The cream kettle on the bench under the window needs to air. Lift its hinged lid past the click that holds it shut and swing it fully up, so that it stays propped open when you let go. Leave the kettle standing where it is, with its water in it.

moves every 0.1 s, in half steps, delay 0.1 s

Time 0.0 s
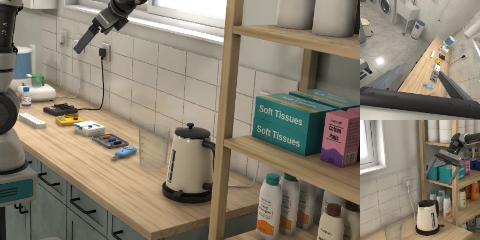C515 R436569719449563559550466580128e397513634

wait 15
R504504505502508499500
R508510510503518501500e485498482
R515518516504532500500e478498466
R522524519505542502500e473498448
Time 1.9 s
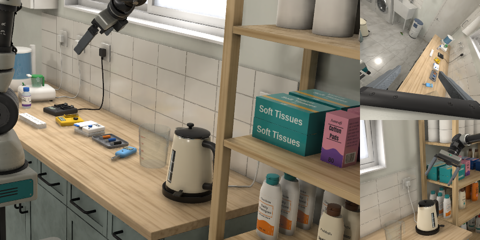C515 R437570719451563561553466578128e395513634

R532530522508554503500
R540534521508564505500
R546536519510568505500
R546536512508562505500
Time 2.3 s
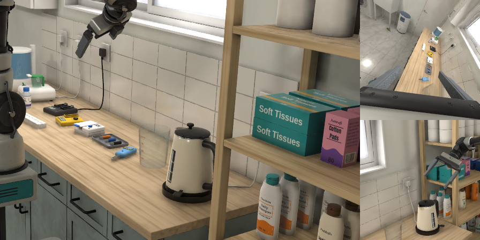C515 R441574723468561573571464561128e391513628

R542532507505552502500
R539530506504550500500
R540528504504548500500
R540526504504548500500
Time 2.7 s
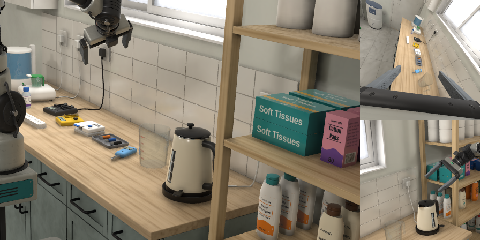C515 R448580724492557582587464534128e386514617

R544528502504548500500
R542526499505548502500
R543526496505548502500
R545524495504548500500
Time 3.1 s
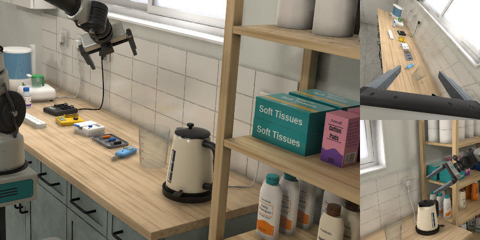C515 R455584725515554583593464507128e382515613

R545522493504548500500
R546520491504548500500
R547516488505548502500
R546516486503548503500e520500492
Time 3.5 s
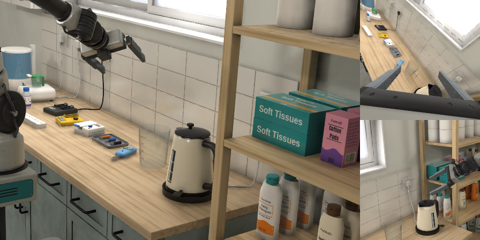C515 R463588724537552577591465479128e381515611

R541518484504546505500e542502481
R540518482505546507500e548502486
R537522479505546509500e536498503
R534530476504546511500e520494524
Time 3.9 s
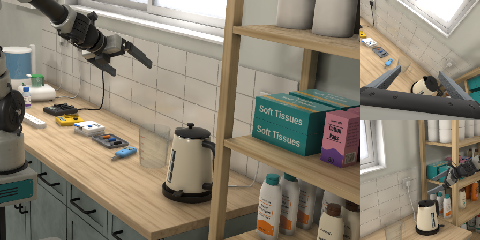C515 R470591721555552565583469454128e386515609

R528538474506544515500
R526544473507544517500
R526546473507542519500
R527544475509542518500
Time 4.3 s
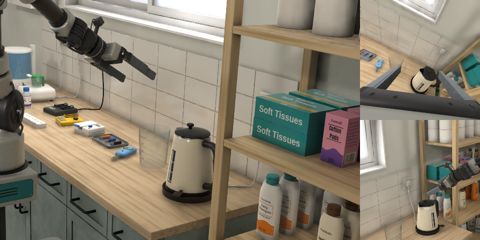C515 R475597716566555551570478432128e389514614

R536540477512542515500
R545538484513544512500
R562544495514544509500
R577554504516544507500
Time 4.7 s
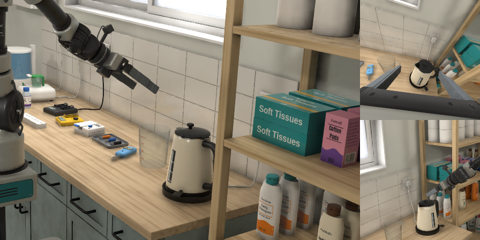C515 R482604713572558537552489415128e391513623

R579564510513536506500
R571570511509528507500
R555562509507520506500
R541552506505514507500
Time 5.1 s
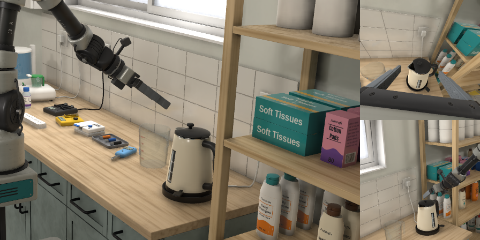C515 R495615714576559526534498406128e395515644

R523532504
hold
hold
hold
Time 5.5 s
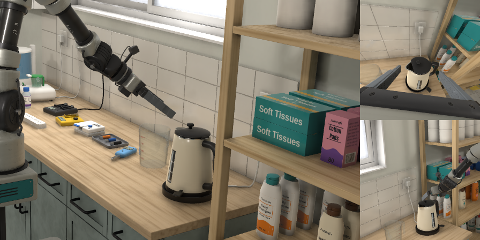C515 R499620715576561523529500404128e399517654

R514508514502504499460
R532516526501508497460
R551528536501512497460
R563536535501512497460
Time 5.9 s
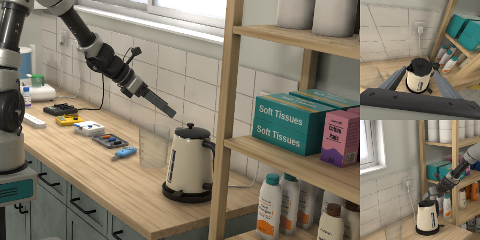C515 R502622718577560521527500404086e400518657

R569544529501512497500e533546586
R571548522e536548581
R564544516499506498500e536544565
R556538511
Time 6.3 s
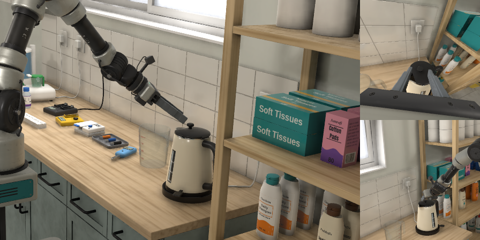C515 R514630723579559517520500402054e405526672

R542530507
R528522506
R515512505
hold
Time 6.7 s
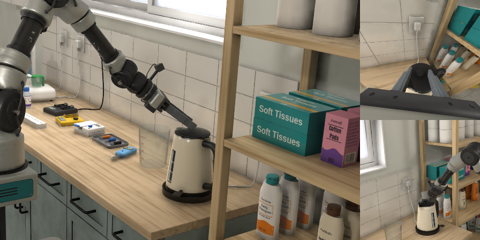C515 R521635724579559515519500402054e411531679

R503500501
hold
hold
R500500500500500500460
R500500500500500500460
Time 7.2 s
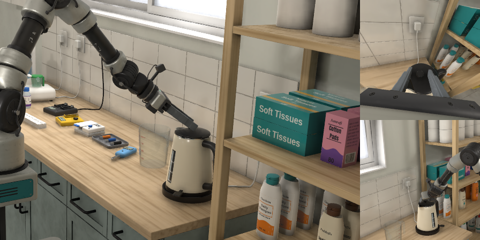C515 R521635724579559516519500402054e412532679

R500500500500500500460
R500500500500500500474
hold
hold
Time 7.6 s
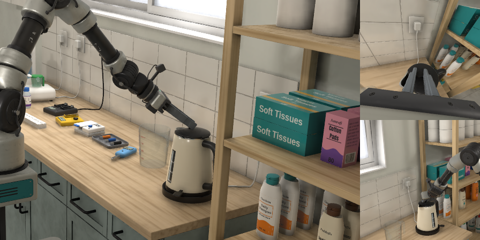C515 R521635724579559515519500402023e412532679

R500496500504500500500
R502490499511500502500
R505484496522500507500
R506478493531500509500
R509474490537502511500
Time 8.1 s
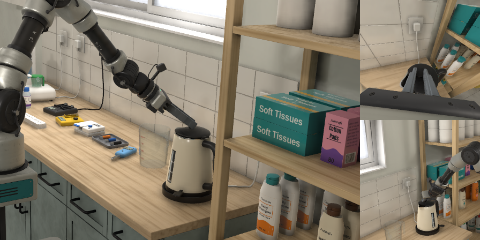C515 R522634724578559519519506402023e413530676

R511474489537504511500e545476416
R511476489534504510500e546482415
R511480489529506508500e547488417
R511482489526506507500e548494419
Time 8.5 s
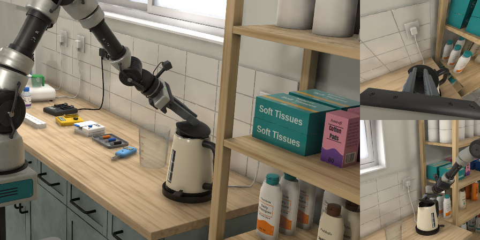C515 R523630722574559531517528405023e420526662

R511484489524506506500e550498418
R511484489524506508500e553502415
R512486487524506508500e553508411
R514486486527508509500e557516405
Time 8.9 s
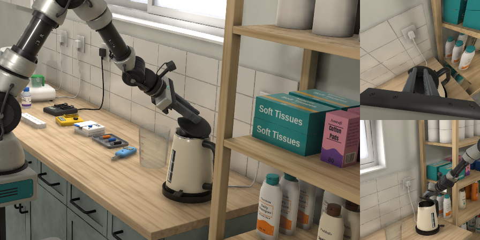C515 R524627720573558538513543410023e429525648

R515486483532510511500e560526395
R518486480536512514500e563536385
R521486477538514515500e562546379
R524486473539514517500e561556380
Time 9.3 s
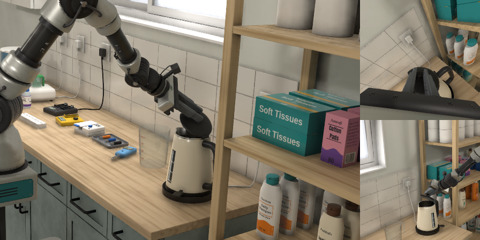C515 R526624718571555544505559419023e438528631

R526488473540516519500e556564384
R527492470540516519500e552572390
R525494471538518520500e545576401
R526498473536518520500e541578411
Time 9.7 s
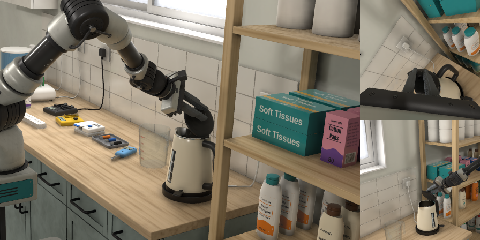C515 R530622713569551551491576435023e448538611

R523500476531516520500e534578422
R520502479525514516500e529570437
R515504483520512514500e522558453
R511504489514508509500e516542468
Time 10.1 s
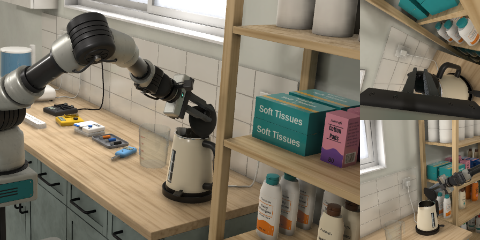C515 R534622709568549554477585453023e454551596

R507502495
hold
hold
hold
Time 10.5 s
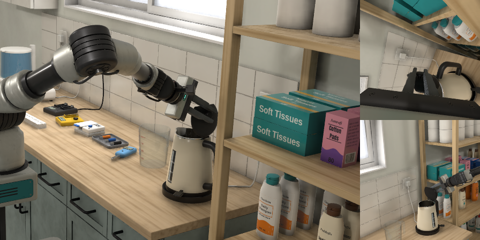C515 R535622707568549555471587459023e455555592

R500500500
hold
hold
hold
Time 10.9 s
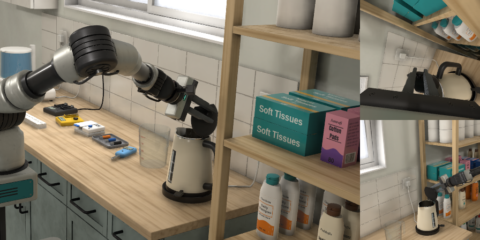C515 R535622707568548555472587459023e455556592

R500500500500500500540
R500500500500500500540
R498502501500500500535
hold
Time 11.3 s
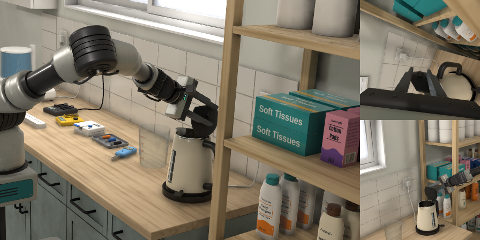C515 R535621707568548555472587459057e455556592

hold
hold
R497498497
R492494490e496508484
R480486482500502500500e491516467
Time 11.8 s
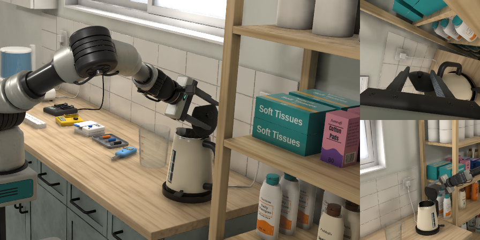C515 R535622707568548555472587459070e455556592

R464474469e482522447
R451462457e469520432
R442452450e458518424
R439446449e450512427
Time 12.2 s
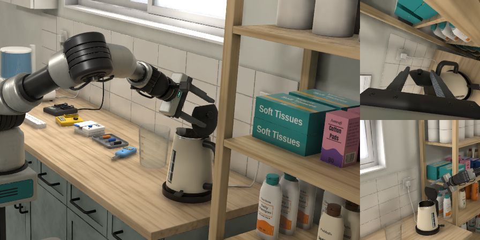C515 R530618703568548555471587459070e452559584

R439448455e444494440
R446454461
R458464469
R470474479
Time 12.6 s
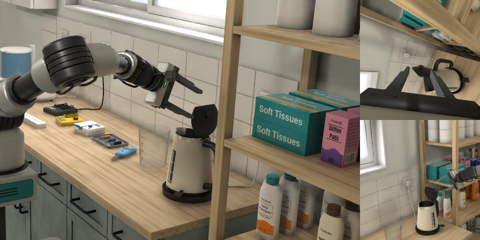C515 R519609695569548555471587459070e443558574

R483486489
R492494497
hold
hold
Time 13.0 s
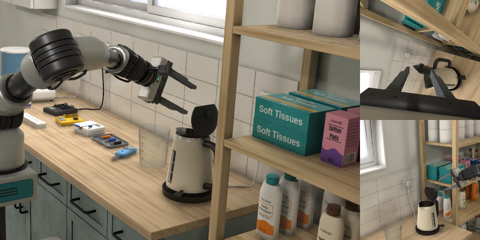C515 R515606692569548555471587459070e438556571

hold
hold
hold
hold
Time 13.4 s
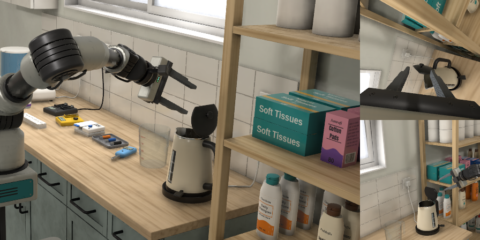C515 R515606692568548555471587459070e438556571

hold
hold
hold
hold
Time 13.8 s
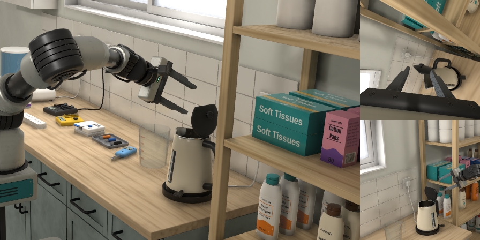C515 R515606692568548555471587459070e438556571

done
